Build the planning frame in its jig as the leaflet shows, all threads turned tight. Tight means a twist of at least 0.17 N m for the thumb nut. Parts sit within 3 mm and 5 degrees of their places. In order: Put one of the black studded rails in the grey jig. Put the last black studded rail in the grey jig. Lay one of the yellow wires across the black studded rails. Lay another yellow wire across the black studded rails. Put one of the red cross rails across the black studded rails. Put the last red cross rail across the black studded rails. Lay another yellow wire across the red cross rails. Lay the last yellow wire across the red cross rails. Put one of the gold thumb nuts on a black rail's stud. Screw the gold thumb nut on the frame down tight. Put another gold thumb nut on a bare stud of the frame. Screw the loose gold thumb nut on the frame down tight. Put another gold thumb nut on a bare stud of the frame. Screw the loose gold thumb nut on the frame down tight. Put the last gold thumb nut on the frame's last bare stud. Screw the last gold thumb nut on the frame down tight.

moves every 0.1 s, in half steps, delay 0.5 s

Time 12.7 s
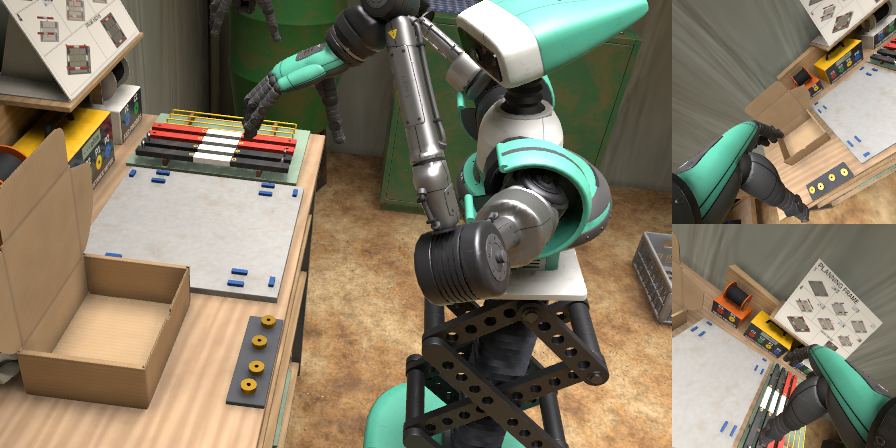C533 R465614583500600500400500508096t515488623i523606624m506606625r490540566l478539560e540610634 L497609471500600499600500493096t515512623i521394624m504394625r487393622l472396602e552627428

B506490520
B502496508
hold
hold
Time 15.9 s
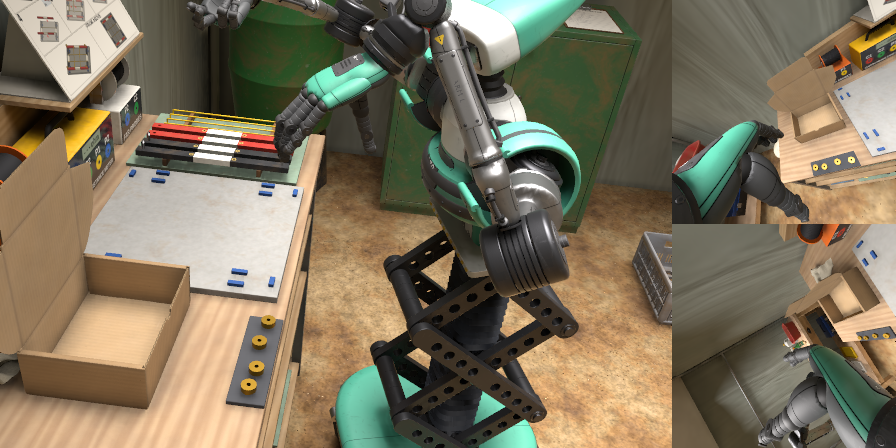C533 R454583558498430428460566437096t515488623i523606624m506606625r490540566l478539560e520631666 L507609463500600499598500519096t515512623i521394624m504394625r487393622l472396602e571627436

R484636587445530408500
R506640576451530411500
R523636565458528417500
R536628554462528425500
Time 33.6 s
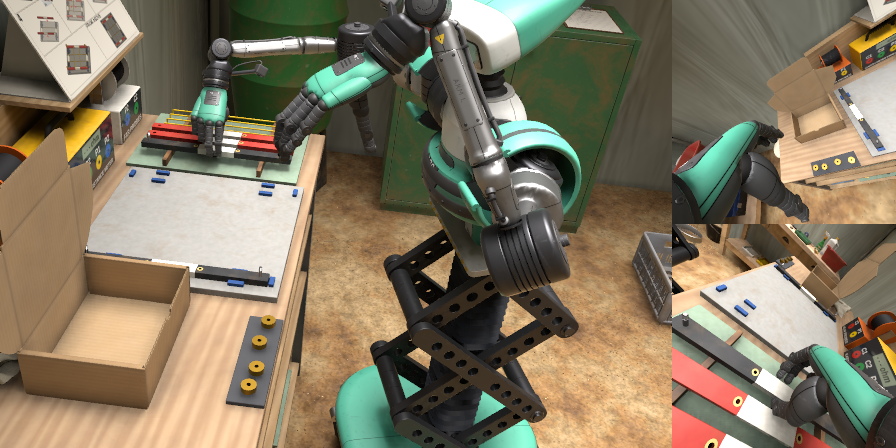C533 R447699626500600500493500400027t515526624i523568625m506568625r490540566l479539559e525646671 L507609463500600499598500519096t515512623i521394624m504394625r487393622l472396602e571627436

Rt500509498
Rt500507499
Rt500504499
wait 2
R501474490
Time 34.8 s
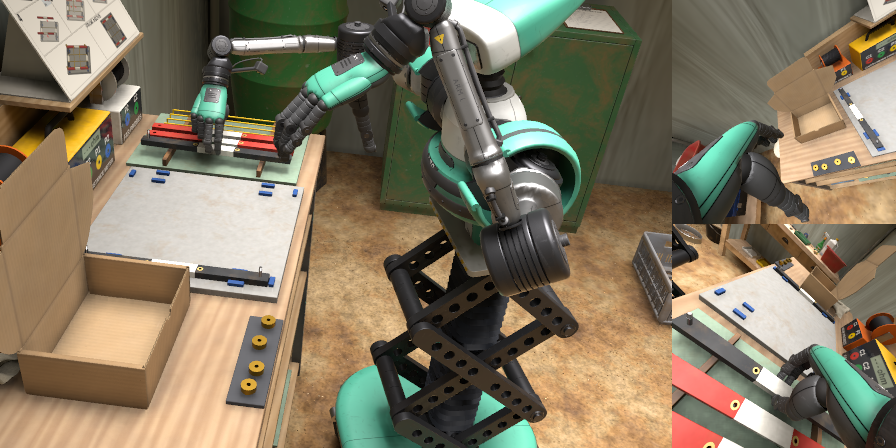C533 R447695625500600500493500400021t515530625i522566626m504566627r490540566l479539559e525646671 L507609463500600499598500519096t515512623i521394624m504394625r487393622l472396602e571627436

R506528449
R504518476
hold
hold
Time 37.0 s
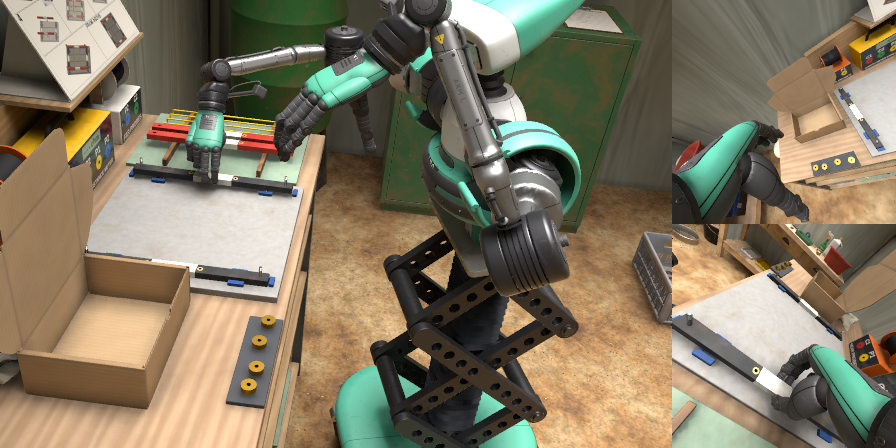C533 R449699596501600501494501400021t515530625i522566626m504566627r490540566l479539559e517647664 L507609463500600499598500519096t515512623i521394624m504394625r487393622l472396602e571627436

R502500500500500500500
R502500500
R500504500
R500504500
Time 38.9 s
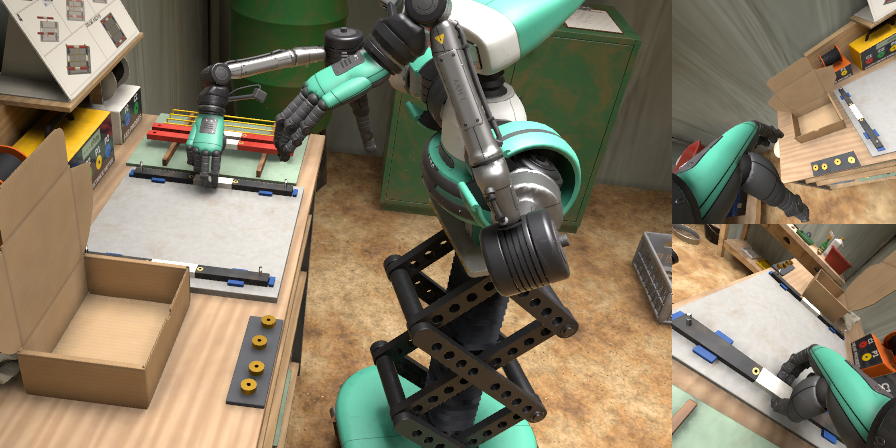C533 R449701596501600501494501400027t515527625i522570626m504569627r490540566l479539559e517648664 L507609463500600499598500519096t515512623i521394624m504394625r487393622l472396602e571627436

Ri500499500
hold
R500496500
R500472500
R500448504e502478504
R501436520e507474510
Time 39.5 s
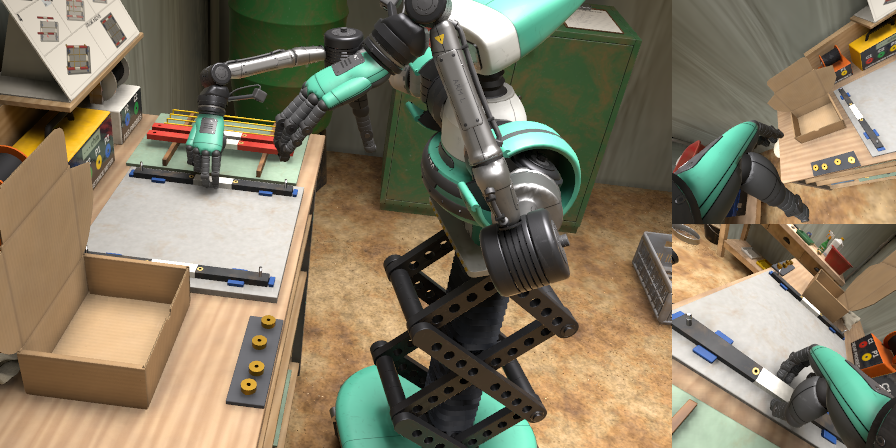C533 R449701596501600501494501400031t515524624i524570625m506570626r490540566l479539559e517648664 L507609463500600499598500519096t515512623i521394624m504394625r487393622l472396602e571627436

R501440542498502498500e515480517
R501464570
R501486590496500500500
R503498600494500500500
R503500602494502500500
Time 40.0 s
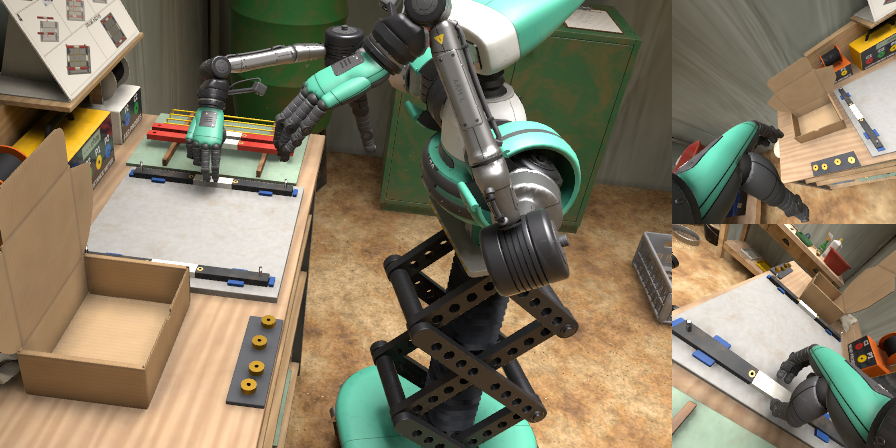C533 R449696596501600501494501400030t515524624i523570625m506569626r490540566l479539559e518645665 L507609463500600499598500519096t515512623i521394624m504394625r487393622l472396602e571627436

R503500600496502500500
R503500600496500500500
R501498598496500500500
R501500598496502500500e515494509
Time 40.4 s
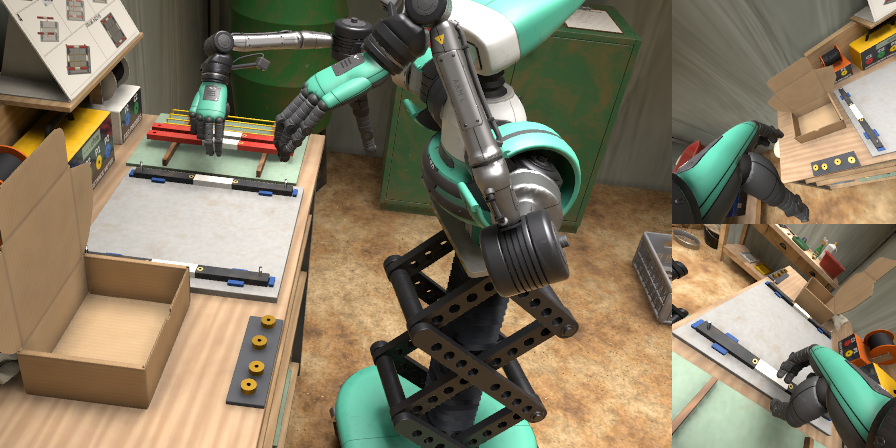C533 R449687610501600500494500400030t515524624i523570625m506569626r490540566l479539559e523643670 L507609463500600499598500519096t515512623i521394624m504394625r487393622l472396602e571627436

R501500600496502500500e508492505
R503498600496500500500
R503500598
R501502596498502500500
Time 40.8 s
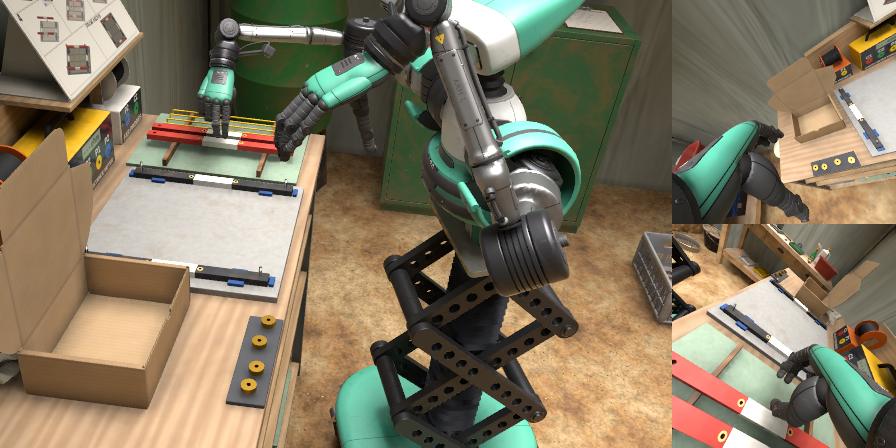C533 R450688632500600495493495400030t515524624i523570625m506569626r490540566l479539559e530644675 L507609463500600499598500519096t515512623i521394624m504394625r487393622l472396602e571627436

R502510584498502500500
R503518568498500500500
R500526552
R499528540
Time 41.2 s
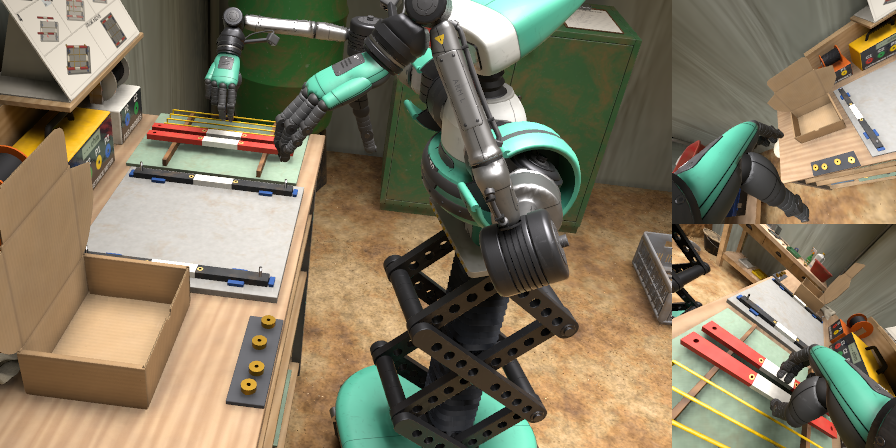C533 R451687654499600491492491401030t515524624i523570625m506569626r490540566l479539559e531643676 L507609463500600499598500519096t515512623i521394624m504394625r487393622l472396602e571627436

R500518522
R500506506
hold
hold
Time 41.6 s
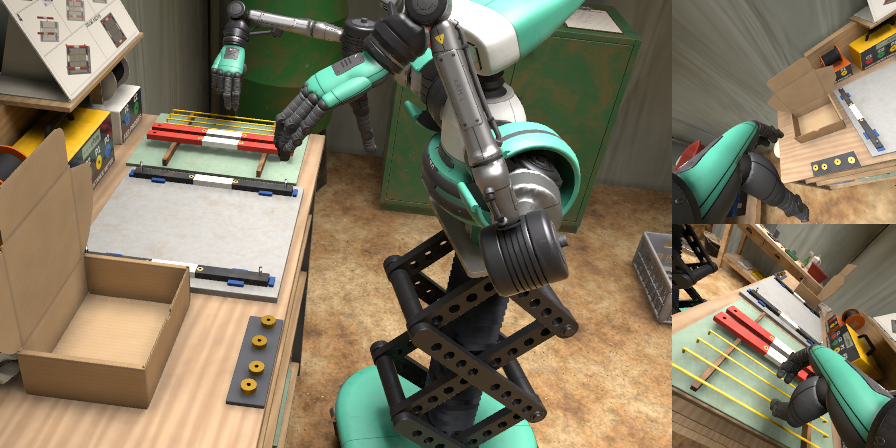C533 R451690672499599489491489401030t515524624i523570625m506569626r490540566l479539559e527644673 L507609463500600499598500519096t515512623i521394624m504394625r487393622l472396602e571627436

hold
hold
R500506500t500504500i500495500m500494500
R500512500
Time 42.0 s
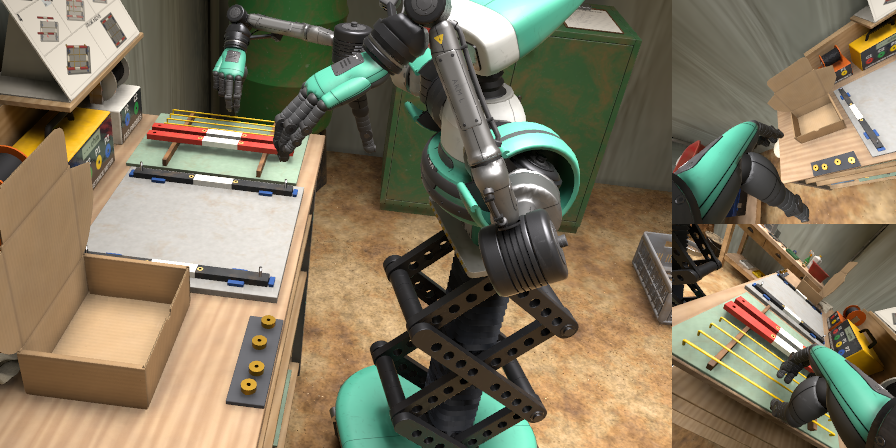C533 R451694677499599489491489401030t515524624i523569625m506569626r490540566l479539559e523646670 L507609463500600499598500519096t515512623i521394624m504394625r487393622l472396602e571627436

R498516498t500504500i500495500m500494499
R498516498t500504500i500495500m500496499
R500516498t500504500m500497500
R500516500t500504500
R500516500t500502500m500499500
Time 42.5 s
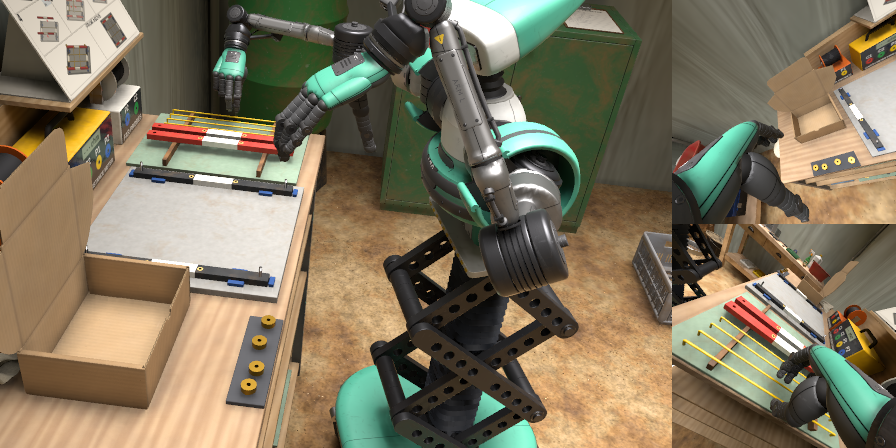C533 R451694677499599489491489401028t515525624i524568625m506568626r490540566l479539559e523646670 L507609463500600499598500519096t515512623i521394624m504394625r487393622l472396602e571627436

R500516500t500502499i500498499m500498499r500501498l500500499
R500510500t500501500i500499500m500501500r500500501l500500501
R500504500i500500501m500501500r500500501l500500501
Ri500501501
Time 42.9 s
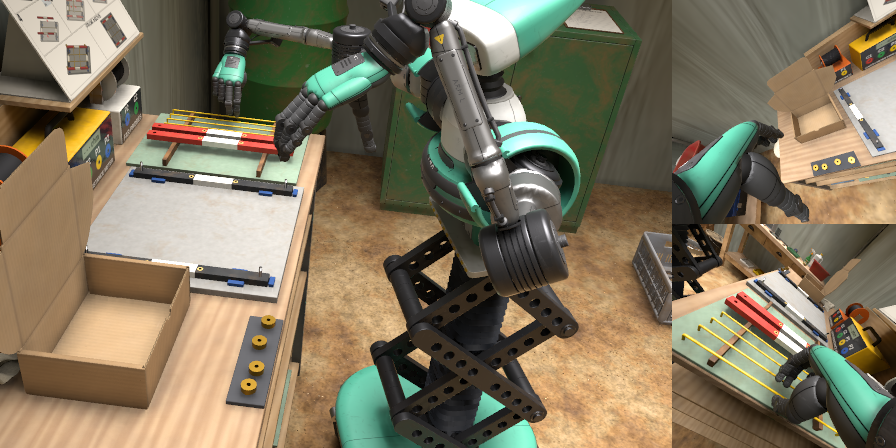C533 R451698677499599489491489401016t515530624i524562625m506561625r490540566l479539559e522647669 L507609463500600499598500519096t515512623i521394624m504394625r487393622l472396602e571627436

hold
hold
Rt500504500i500493499m500496500
hold
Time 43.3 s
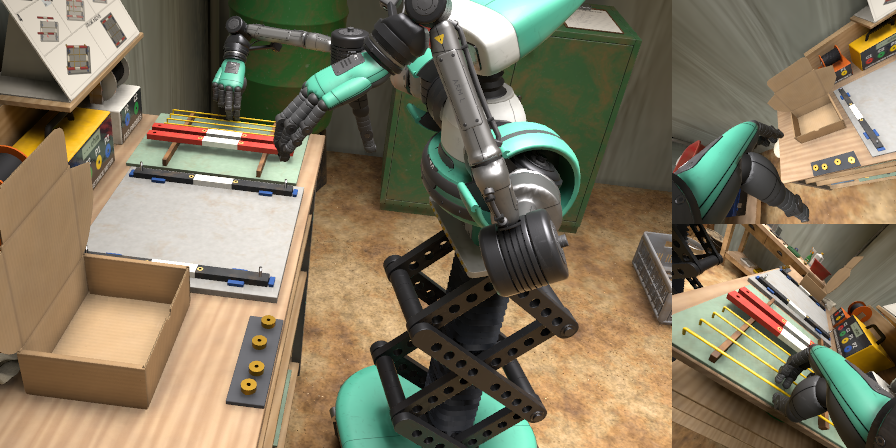C533 R451701677499599489491489401012t515533624i524560625m506560625r490540565l479539559e521649668 L507609463500600499598500519096t515512623i521394624m504394625r487393622l472396602e571627436

Rt500504500m500495500
Rt500504500i500495500m500495500
Rt500504500m500495500
Rt500499500i500501500m500495500
Rt500503499i499498499m500500499r500500499l500500499
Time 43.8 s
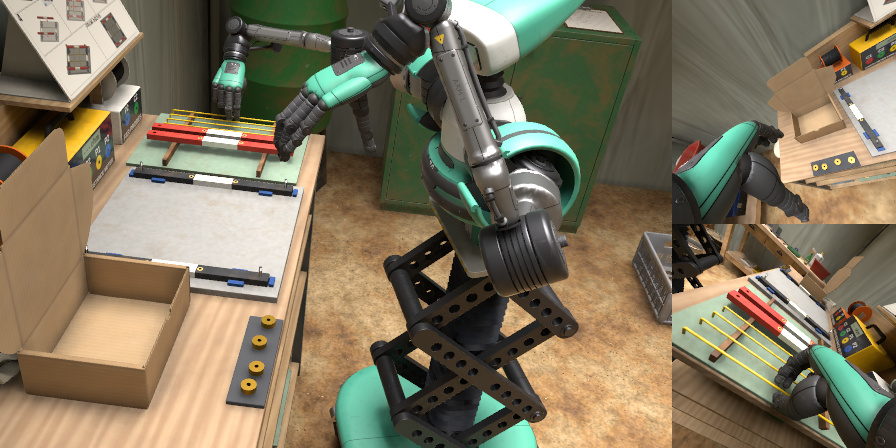C533 R451701677499599489491489401008t515535624i524557626m506559625r490540566l479539560e521649668 L507609463500600499598500519096t515512623i521394624m504394625r487393622l472396602e571627436

Rt500505498r500500498l500500498
Rt500506498i500497499m500500499r500500497l500500497
Rr500500497
Rt500504499m500498500r500501498l501501498
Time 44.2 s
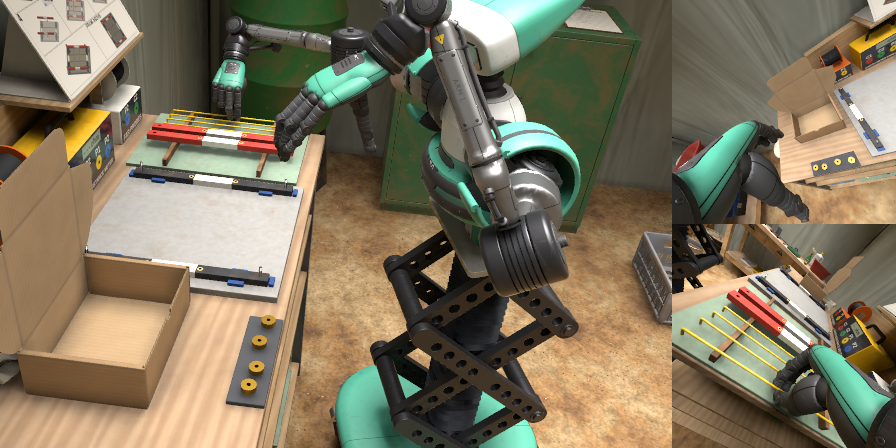C533 R451701677499599489491489401001t515537625i524553626m506554626r490540566l479539560e521649668 L507609463500600499598500519096t515512623i521394624m504394625r487393622l472396602e571627436

Rr500501498
hold
R500492500
R500482500
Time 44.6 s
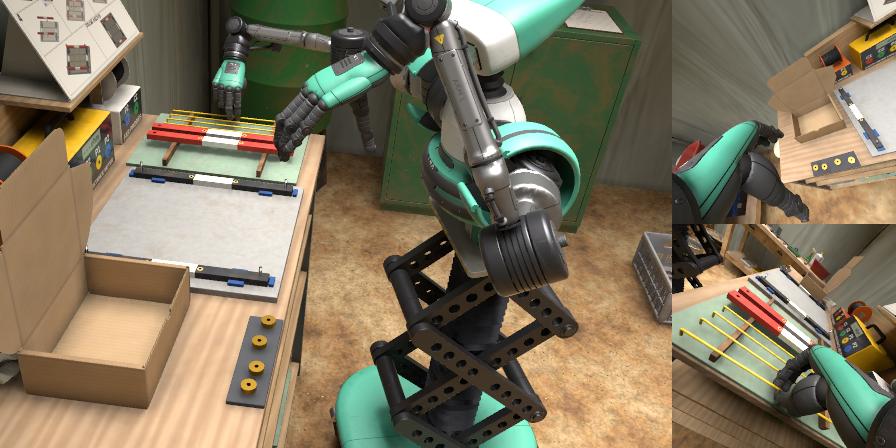C533 R451701677499599489491489401001t515538624i524553625m506555625r490540564l478539557e521649668 L507609463500600499598500519096t515512623i521394624m504394625r487393622l472396602e571627436

R500476500
R502474500
R502480500
R500490500
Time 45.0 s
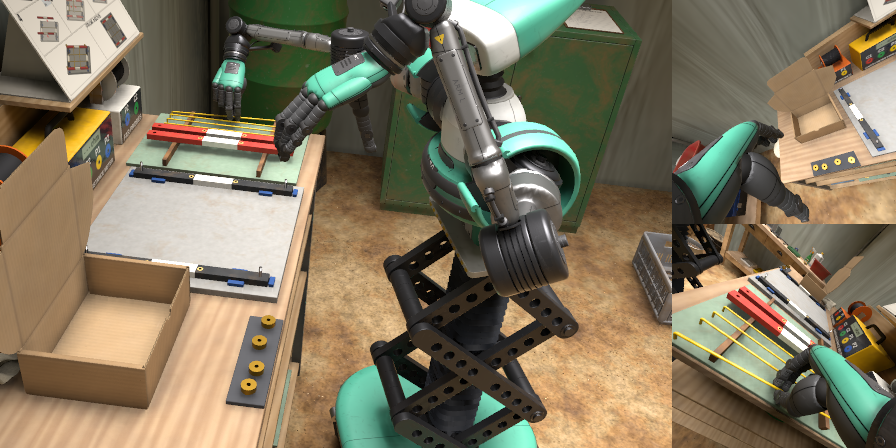C533 R451701677499599489491489401001t515538624i524553625m507554625r490541562l479540556e521649668 L507609463500600499598500519096t515512623i521394624m504394625r487393622l472396602e571627436

Rt501504499
hold
hold
hold
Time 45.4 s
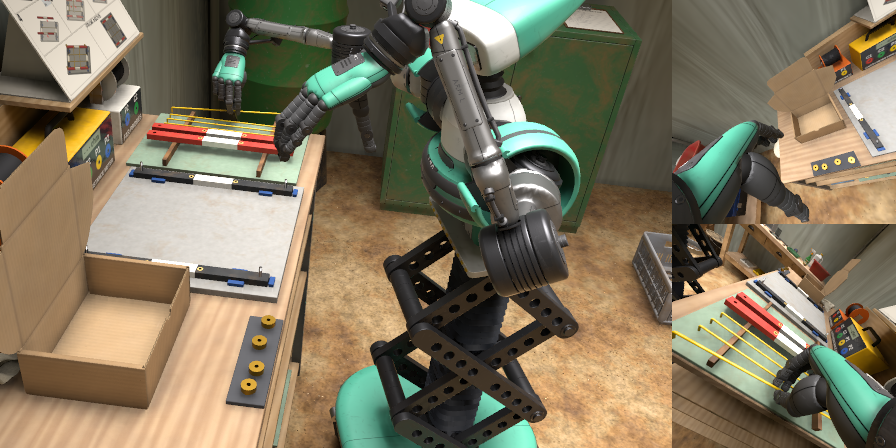C533 R451696677499599489491489401001t515538624i524553625m507554626r490541562l479540556e522647669 L507609463500600499598500519096t515512623i521394624m504394625r487393622l472396602e571627436

R502470494504504504500
R501446482508510505500e555472544
R499454458506520506500
R497478432502532504500
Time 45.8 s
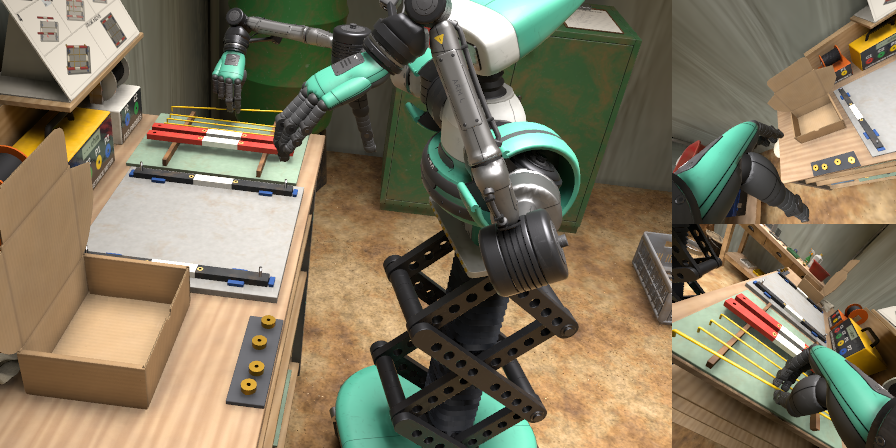C533 R451696677499599489491489401001t515537624i524553625m507554626r490541562l479540556e522647669 L507609463500600499598500519096t515512623i521394624m504394625r487393622l472396602e571627436

R494494422500538500500
R492498418500538500500
R490500417500538502500
R490500419498538502500
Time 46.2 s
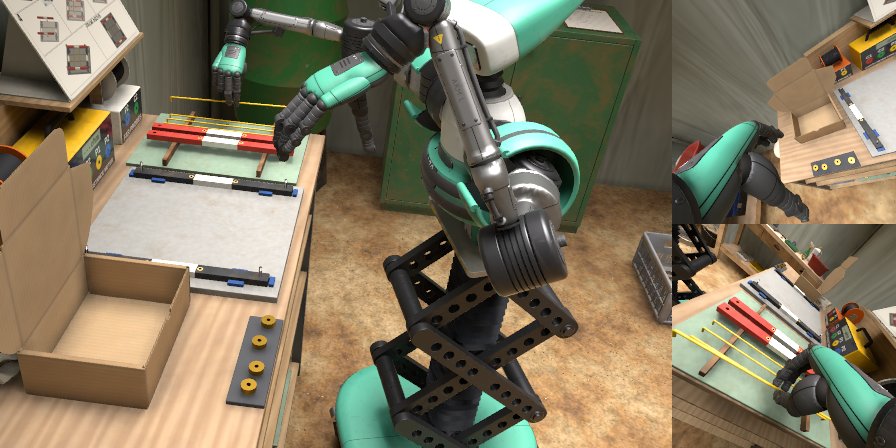C533 R450689674496600493486493401001t515537624i524553625m507554626r490541562l479540556e528644674 L507609463500600499598500519096t515512623i521394624m504394625r487393622l472396602e571627436

R492498418498540500500t502504499m499497498
R492498418500540500500
R492500418500538502500
R490500419498538502500
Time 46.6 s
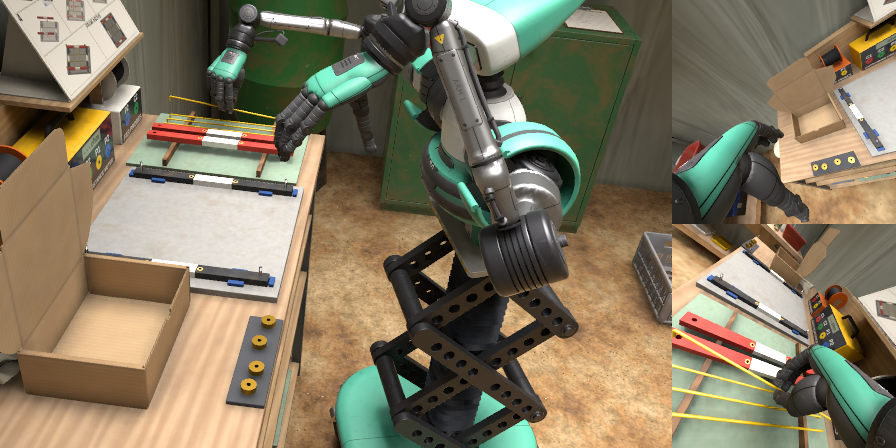C533 R449687658494600496461494408001t515537624i524553625m507554626r490541562l479540556e540643681 L507609463500600499598500519096t515512623i521394624m504394625r487393622l472396602e571627436

R490500419498538500500m500499500
R492500416500538500500
R492500416500538500500
R490498417500540500500e454494477
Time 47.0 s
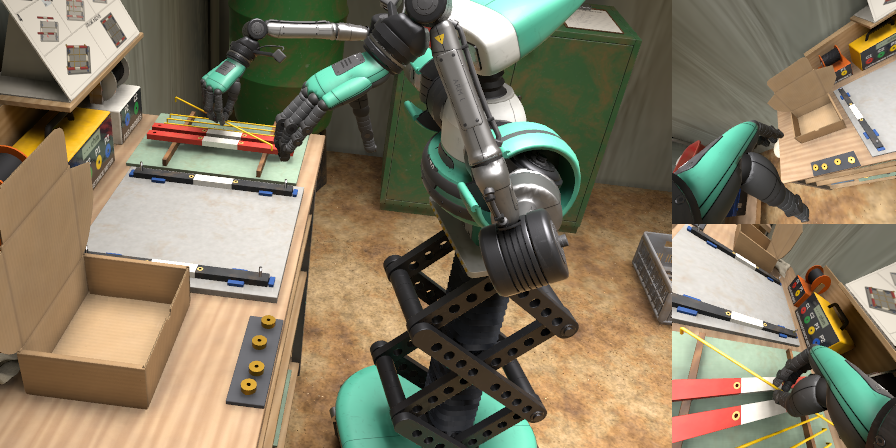C533 R447687640493600498436494424001t516537624i524553625m506553625r490541562l479540556e544642683 L507609463500600499598500519096t515512623i521394624m504394625r487393622l472396602e571627436

R487498411500540502500
R485498405500538502500
R485504401500538500500
R482502395500538500500t500504499
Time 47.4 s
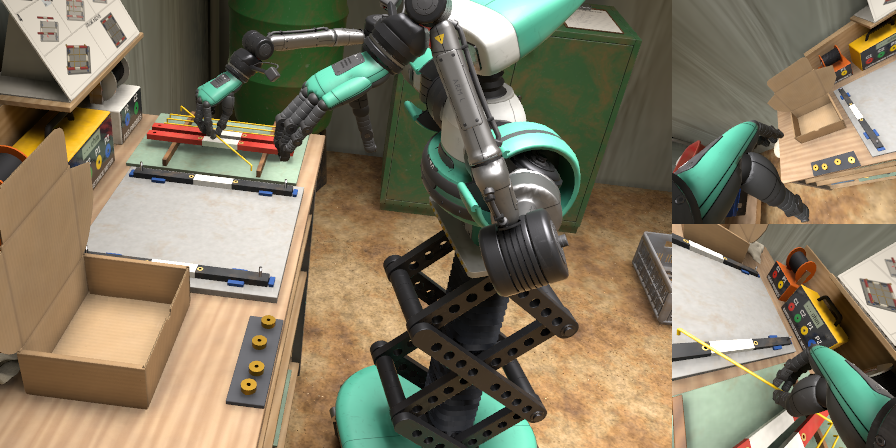C533 R445687622492600500417494444001t516537624i524553625m506554625r490541562l479540556e541643681 L507609463500600499598500519096t515512623i521394624m504394625r487393622l472396602e571627436

R480504393500536502500
R480504393500534502500e423498407
R480504393500532500500e430494397
R478504395500530502500e440498390
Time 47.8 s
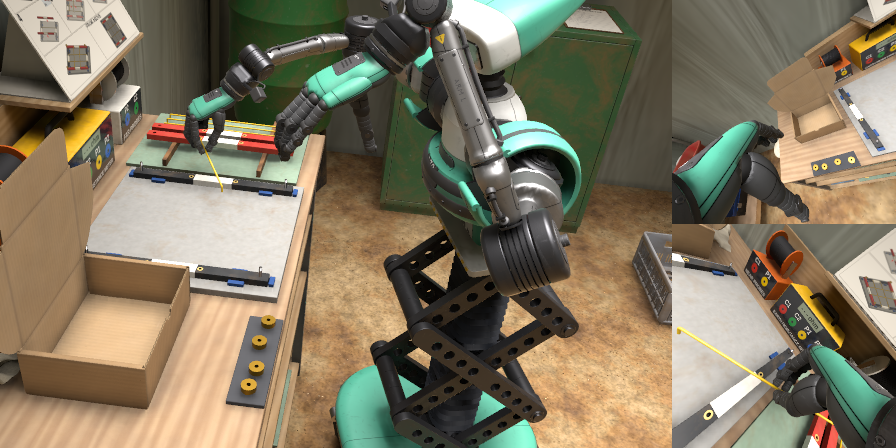C533 R442688602492600502405493470001t516537624i524553625m506554625r490541562l479540556e528642674 L507609463500600499598500519096t515512623i521394624m504394625r487393622l472396602e571627436

R481512403500528502500e452504391
R486518415500524500500e467508402
R489528439500514500500
R495536462
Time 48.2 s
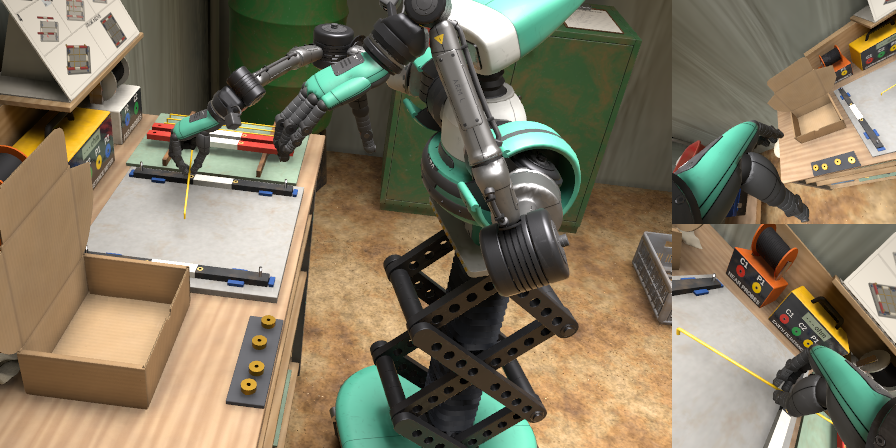C533 R438689579493600504400493496001t516537624i524553625m506554625r490541562l479540556e511643656 L507609463500600499598500519096t515512623i521394624m504394625r487393622l472396602e571627436

R499526484
R500510496
R500500502
hold
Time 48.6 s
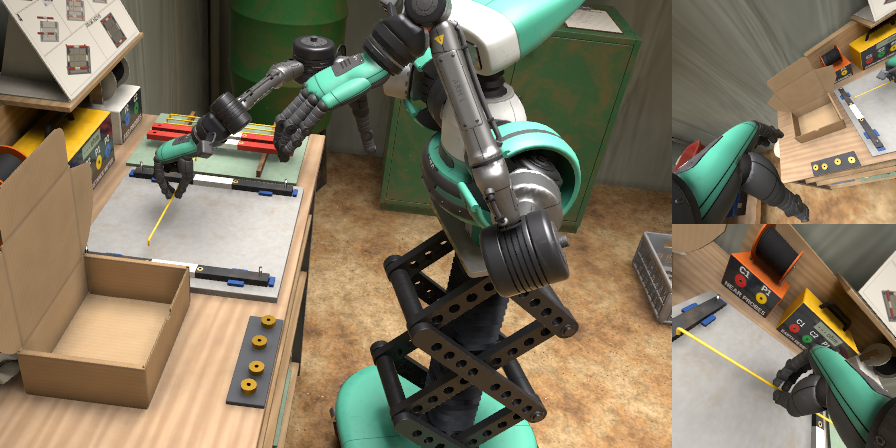C533 R434692559494600505401493515001t516537624i524553625m506554625r490541562l479540556e500644633 L507609463500600499598500519096t515512623i521394624m504394625r487393622l472396602e571627436

hold
hold
hold
R500500500498498502500
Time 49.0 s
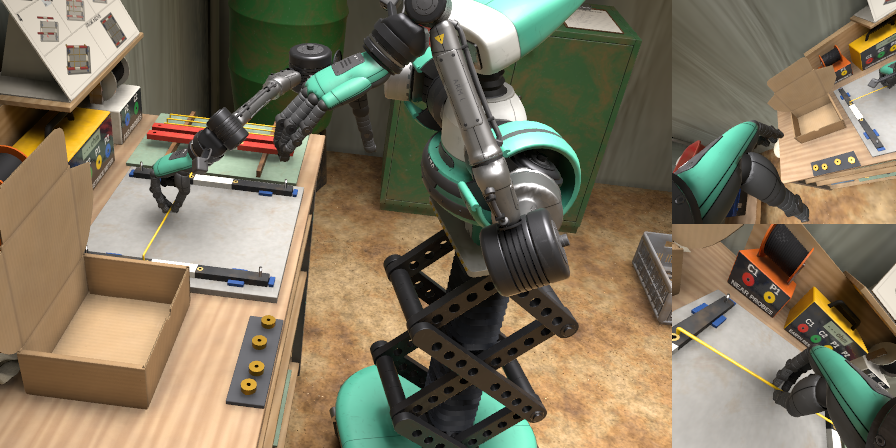C533 R433696556494600506402493516001t516537624i524553625m506554625r490541562l479540556e498646627 L507609463500600499598500519096t515512623i521394624m504394625r487393622l472396602e571627436

R500500500496494502500
hold
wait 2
Rt499505499
hold
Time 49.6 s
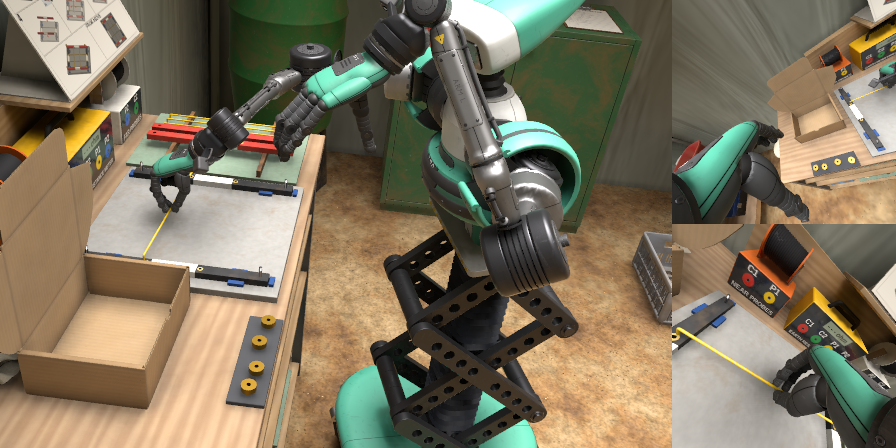C533 R433696556493600505402492516001t516537624i524553625m506554625r490541562l479540556e499646628 L507609463500600499598500519096t515512623i521394624m504394625r487393622l472396602e571627436

hold
hold
R500498500500498500500
R500500500
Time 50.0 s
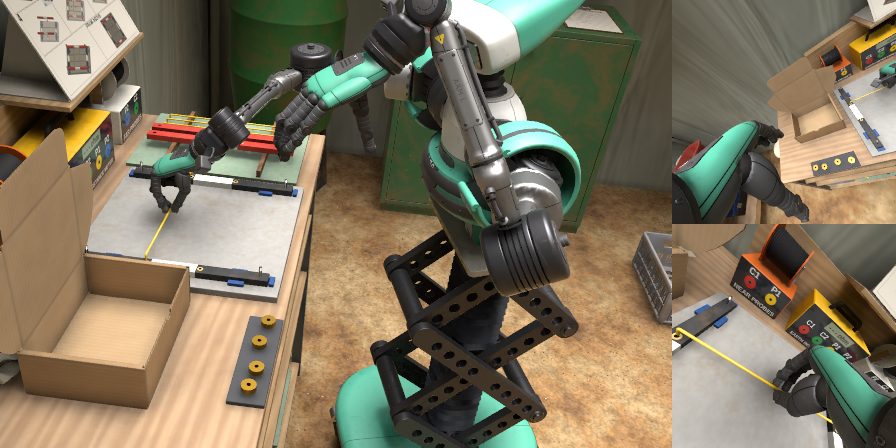C533 R433696556493600504401492514001t516537624i524553625m506554625r490541562l479540556e499647629 L507609463500600499598500519096t515512623i521394624m504394625r487393622l472396602e571627436

hold
R500502502
R500502502
R500504500
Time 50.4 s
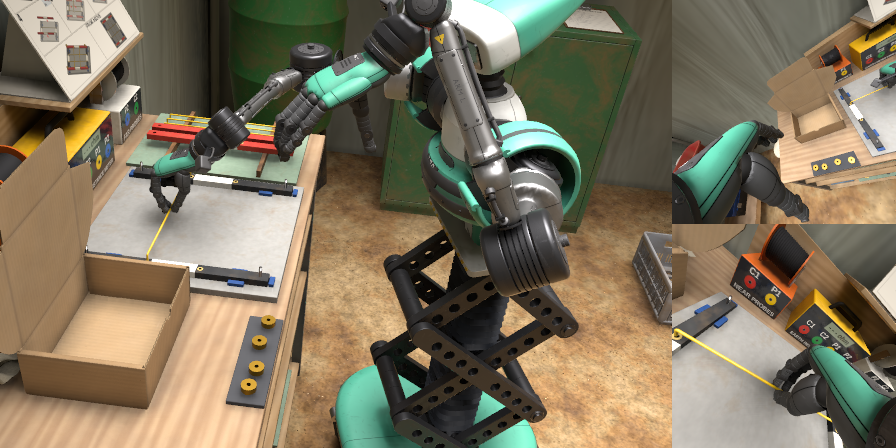C533 R433696556493600504401492514001t515538625i524553625m506554625r490541562l479540556e499647629 L507609463500600499598500519096t515512623i521394624m504394625r487393622l472396602e571627436

R500506500
R500506500
R500506500
R502506500t501504498
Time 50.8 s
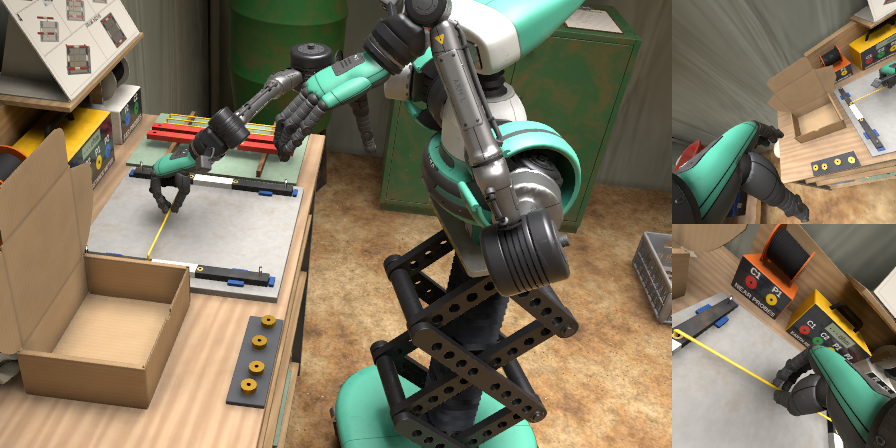C533 R433697556493600504401492513001t515538625i524553625m506554625r490541562l479540556e499647629 L507609463500600499598500519096t515512623i521394624m504394625r487393622l472396602e571627436

R502508500
hold
hold
hold
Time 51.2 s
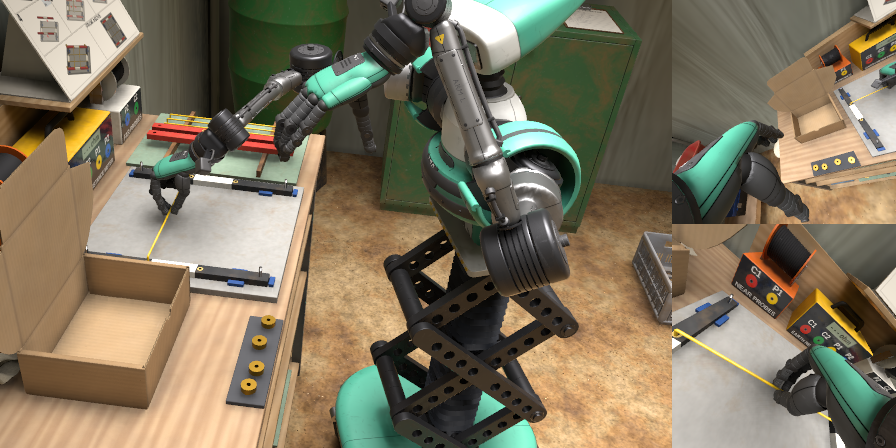C533 R433698556493600504401492513001t515538625i524553625m506554625r490541562l479540556e499647629 L507609463500600499598500519096t515512623i521394624m504394625r487393622l472396602e571627436

hold
hold
Rt501502500i499498500
Rt500502500
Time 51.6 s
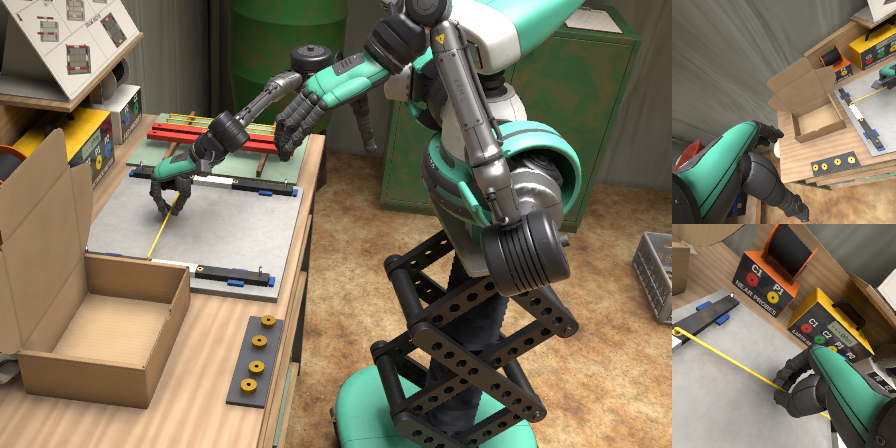C533 R433699556493600504401492513000t515538624i524553625m506554625r490541562l479540556e499648629 L507609463500600499598500519096t515512623i521394624m504394625r487393622l472396602e571627436

R500498500
hold
hold
R500498500500498500500t500501500i500499500
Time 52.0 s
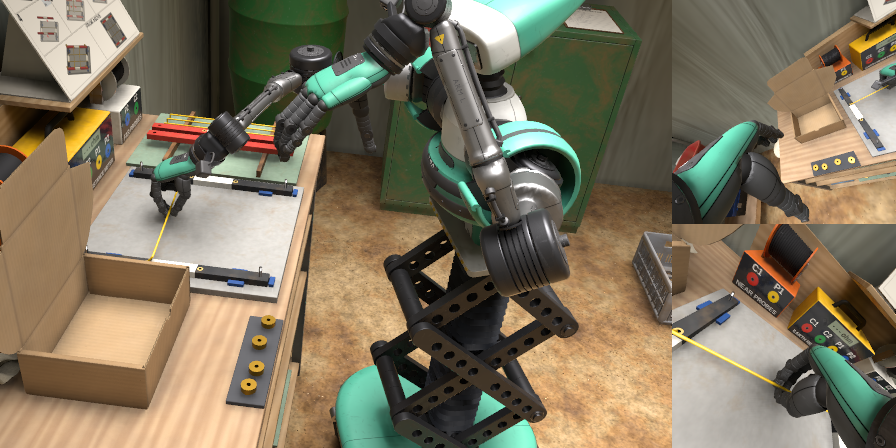C533 R433699556493600504401492513000t515540623i524552625m506553625r490541562l479540556e499648629 L507609463500600499598500519096t515512623i521394624m504394625r487393622l472396602e571627436

R500498500500496502500t501500500i500501500
R500498500500494502500t500499500m500501500
R500498500498494502500t500498500i500502500m500502500
R500496500498494502500t500497500i500503500m500503500
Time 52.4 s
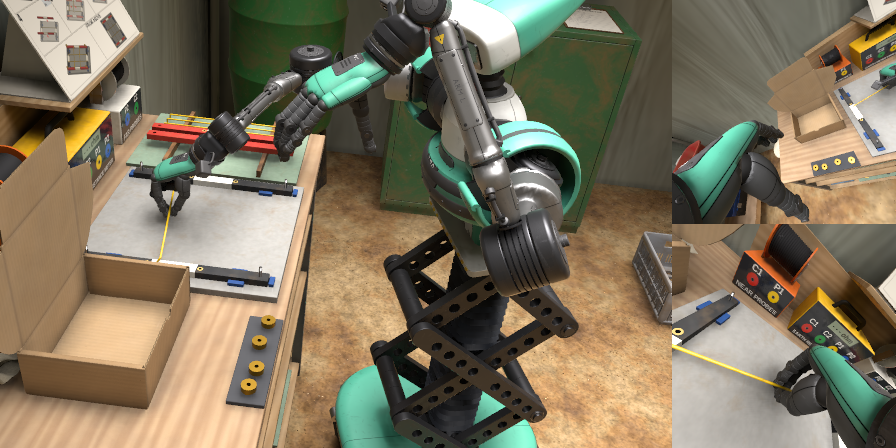C533 R433699556493600504401492513000t515540624i523551625m506553625r490541562l479540556e499648629 L507609463500600499598500519096t515512623i521394624m504394625r487393622l472396602e571627436

R500496500498494502500t500497500i500503500m500504500
R500498500498494502500t500495500i500507500m500505500r500500502l500500501
Rt500495500m500504500l500500502
R500498500500496502500i500505500r500500502
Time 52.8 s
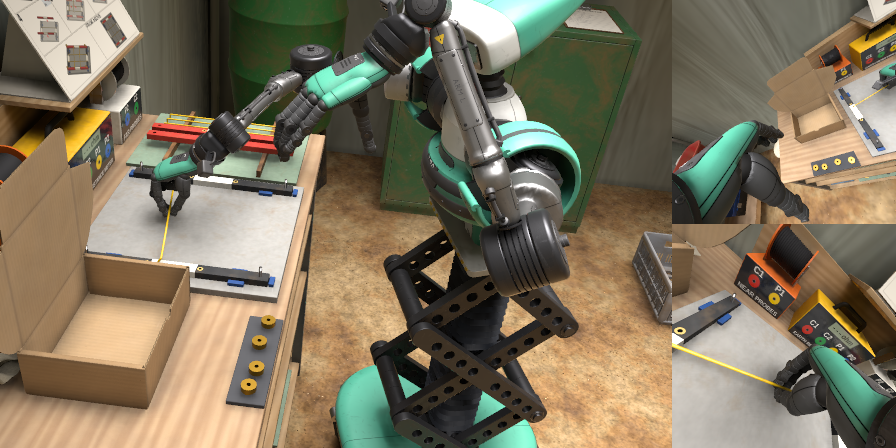C533 R433699556492600504401491510000t515540624i524552625m506553625r490541562l479540556e499648630 L507609463500600499598500519096t515512623i521394624m504394625r487393622l472396602e571627436

R500498500500494502500t500499500r500500502l500500502
R500498500498494502500m500501500
R500498500498494500500r500500502l500499501
Rr500499501
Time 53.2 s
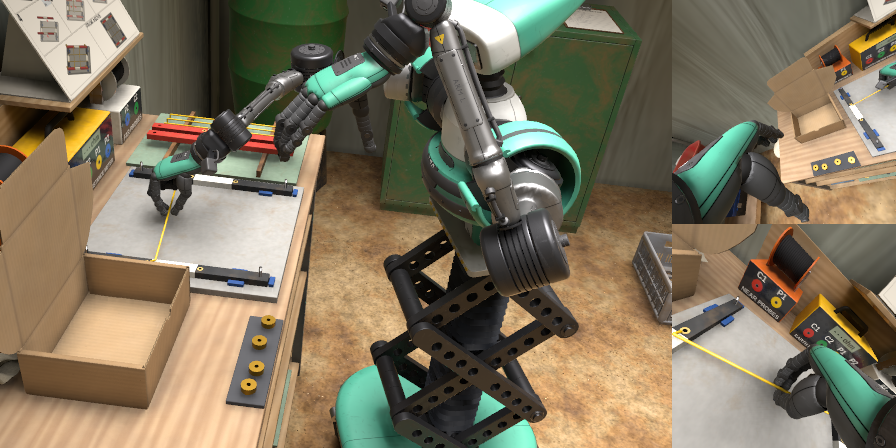C533 R433698556490599502401490506006t515536624i523556625m506558625r490541562l479540556e500648632 L507609463500600499598500519096t515512623i521394624m504394625r487393622l472396602e571627436

Rl500499501
hold
hold
hold
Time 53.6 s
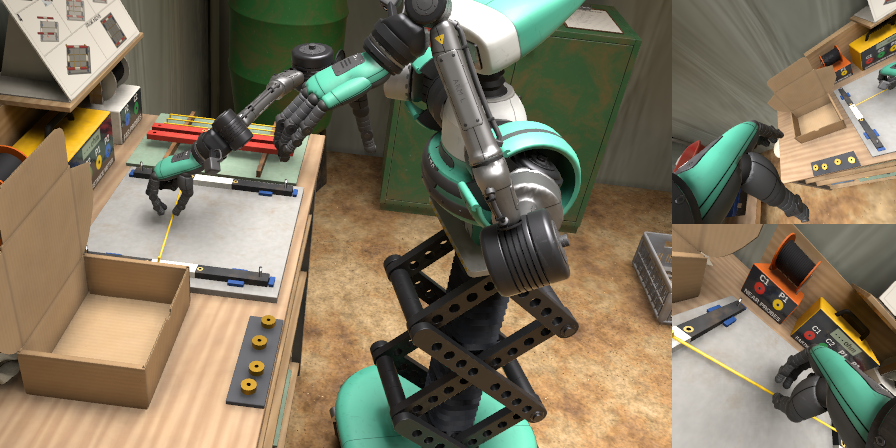C533 R433698556489599501401489502013t515533624i523561625m506560625r490541565l479540559e500648633 L507609463500600499598500519096t515512623i521394624m504394625r487393622l472396602e571627436

R500500500t500503500i500495500m500496500
R500502500
Rt500503500i500495500m500496500
Rt500503501i500495500m500496501
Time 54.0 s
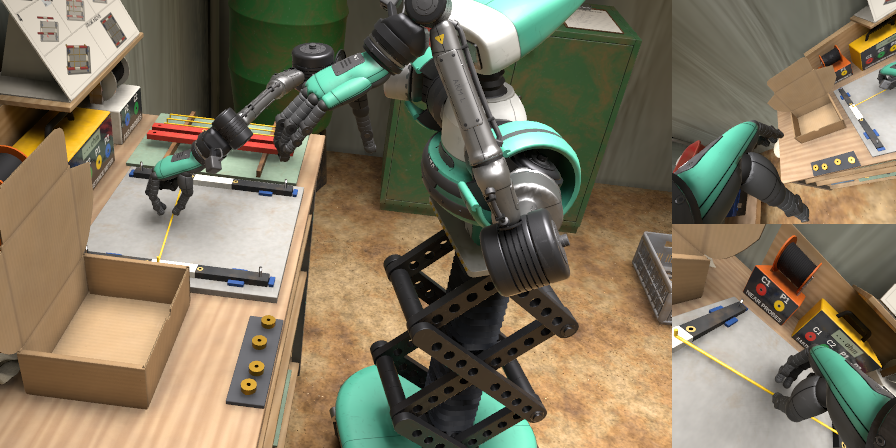C533 R433698556489599500401489501013t515533624i523561625m506561625r490540566l478539560e500648633 L507609463500600499598500519096t515512623i521394624m504394625r487393622l472396602e571627436

Ri500495500m500496500
Rt500504500i500495500m500495500
Rt500506500m500496500
Rt500504499i500498499m500499499
Rt500504499i499497499m500498499r500501498l501501498
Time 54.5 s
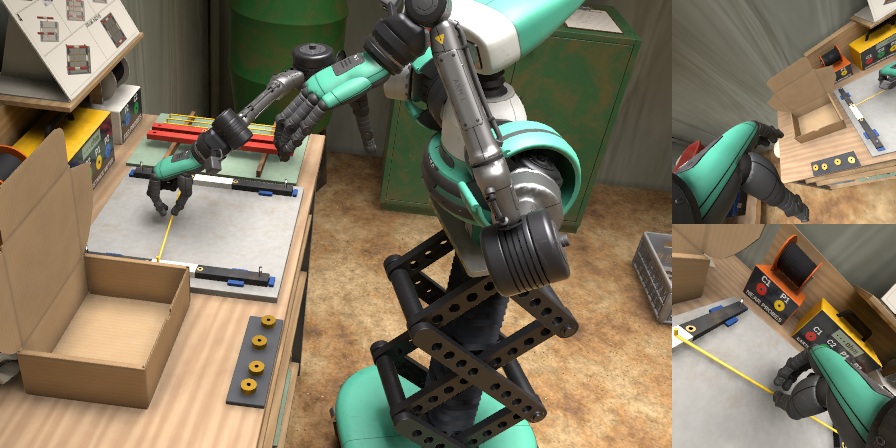C533 R432698556489599500401489501005t515536624i524556626m506557625r490540566l478539560e500648633 L507609463500600499598500519096t515512623i521394624m504394625r487393622l472396602e571627436

Rt500504498m500498499r500500497
Rt500504499r500500497l501500497
Rr500500498l500500498
hold
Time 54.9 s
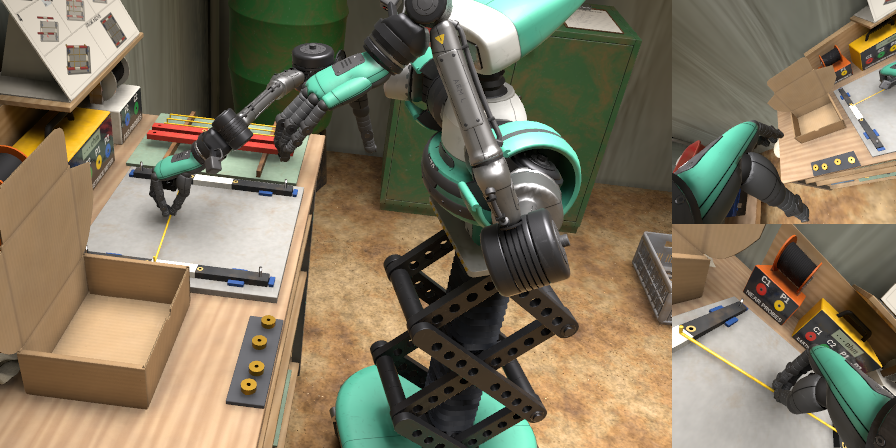C533 R433698556489599500401489501000t515540625i524551626m506551626r490540566l478539560e500648633 L507609463500600499598500519096t515512623i521394624m504394625r487393622l472396602e571627436

Ri500498499r500501499
hold
hold
hold
hold
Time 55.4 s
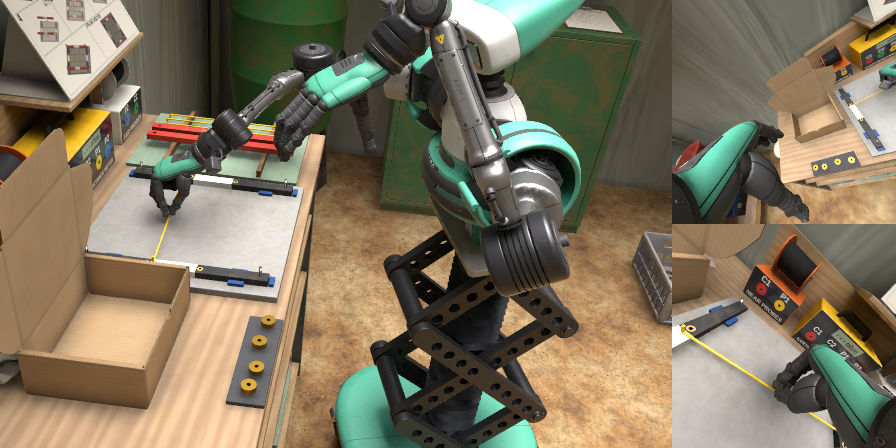C533 R432698556489599500401489501000t515542624i523550626m506551625r490540562l479540556e500648633 L507609463500600499598500519096t515512623i521394624m504394625r487393622l472396602e571627436

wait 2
R502498500500500502500t500502499i499499499m500499499
Rt500498500i500504500m500504500r500500502l500500501
R502496502t500493500i501508500m500508500r500499503l500500502
R502496502498498500500t500492500i500510500m500509500r500499503l500499503
R502498502t500493500i500507500l500500502
R502504502r500500502
R502510500
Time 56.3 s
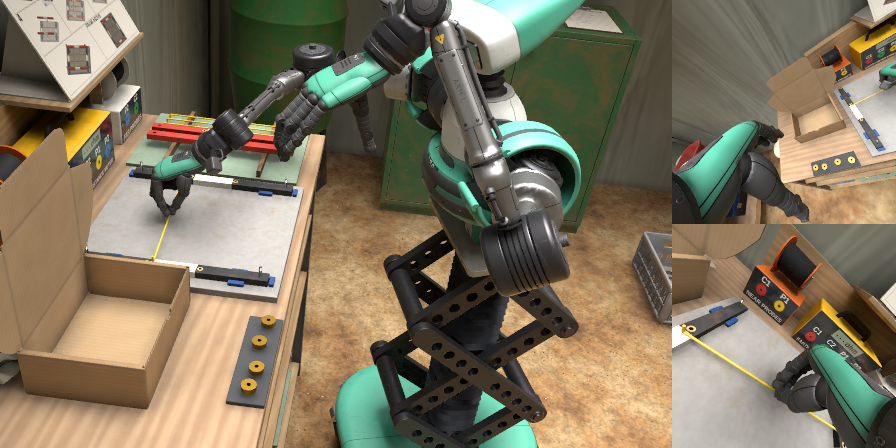C533 R433698556488599500401488501000t515541624i524551625m506551625r490541562l479540556e500648633 L507609463500600499598500519096t515512623i521394624m504394625r487393622l472396602e571627436

R500514500e500498498
R500510500
hold
hold
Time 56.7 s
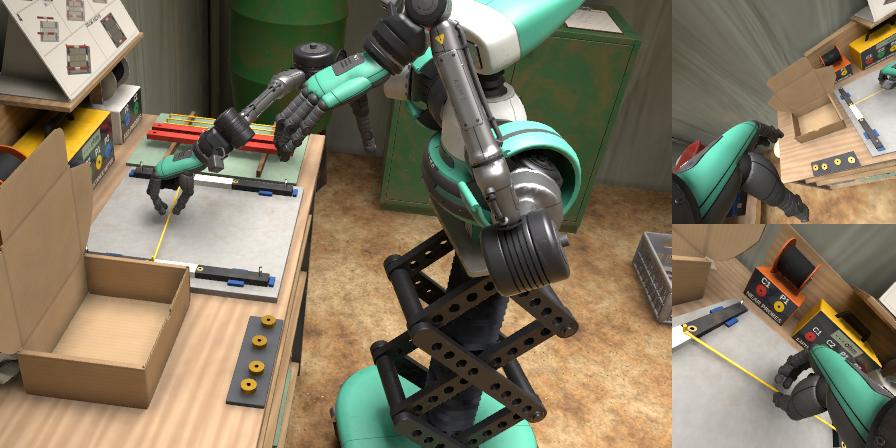C533 R433698556488599500401488500012t515534624i524560625m506560625r491540565l478539559e500648634 L507609463500600499598500519096t515512623i521394624m504394625r487393622l472396602e571627436

hold
Rt500505500i500496500m500496500
hold
Ri500495500m500496500
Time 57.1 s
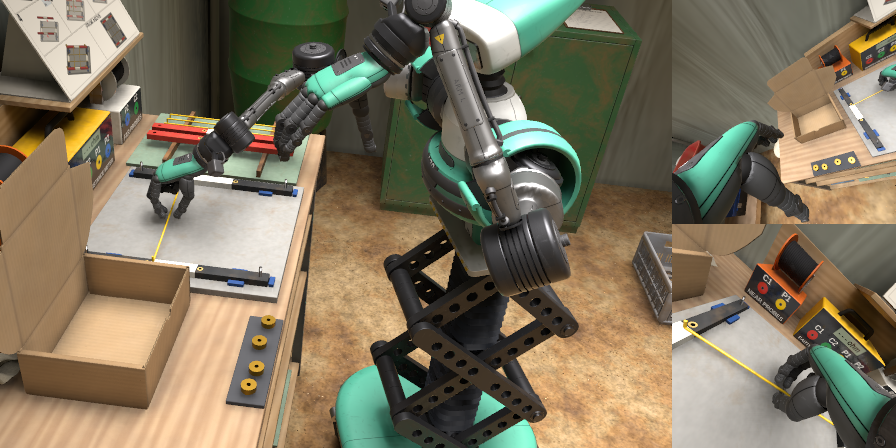C533 R433700556488599500401488500013t515533624i524561625m506561625r491540566l478539559e500648634 L507609463500600499598500519096t515512623i521394624m504394625r487393622l472396602e571627436

Rt500504500i500495500m500496500
Rt500504500i500495500m500496500
Rt500502500i499495500m500496500
Rt500502499i499498499m500500499
Rt501504498m500500499r499500498l501500499
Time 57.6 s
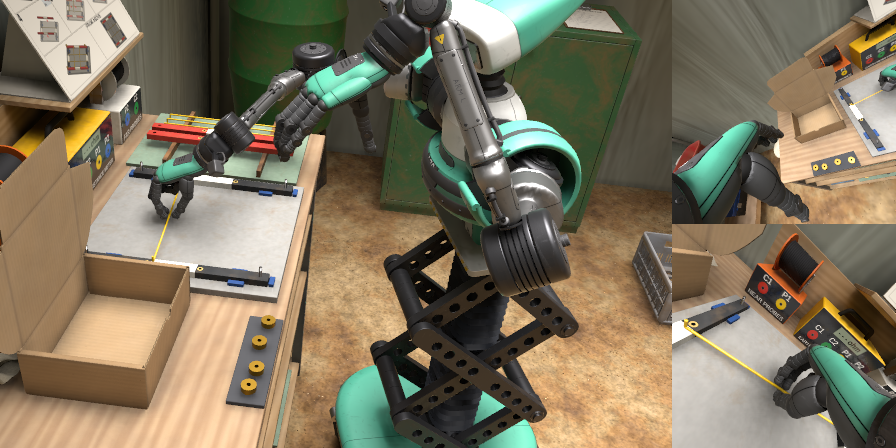C533 R433700556488599500401488500005t515537624i524557625m506557625r491540566l478539559e500648634 L507609463500600499598500519096t515512623i521394624m504394625r487393622l472396602e571627436

Rr500500497l501500498
Rr500500497
Rt500503499r500500497l500500498
hold
